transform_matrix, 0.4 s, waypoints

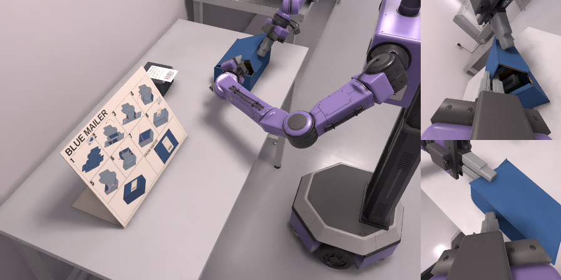R 506 -5 135, 34 42 -84, 78 -63 0, 0. L 574 66 127, 10 -99 -14, -55 6 -84, 8. Base. Camera 171 1344 1060, 27 -65 -72, -93 -38 0
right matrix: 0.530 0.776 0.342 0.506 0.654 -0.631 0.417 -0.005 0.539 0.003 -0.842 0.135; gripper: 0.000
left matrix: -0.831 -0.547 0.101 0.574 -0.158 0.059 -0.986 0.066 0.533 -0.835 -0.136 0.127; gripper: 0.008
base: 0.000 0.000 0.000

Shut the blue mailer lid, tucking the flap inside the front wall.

right matrix: 0.573 0.737 0.357 0.511 0.624 -0.675 0.393 -0.007 0.531 -0.002 -0.847 0.110
left matrix: -0.883 -0.459 0.100 0.566 -0.131 0.036 -0.991 0.066 0.451 -0.888 -0.092 0.119; gripper: 0.003
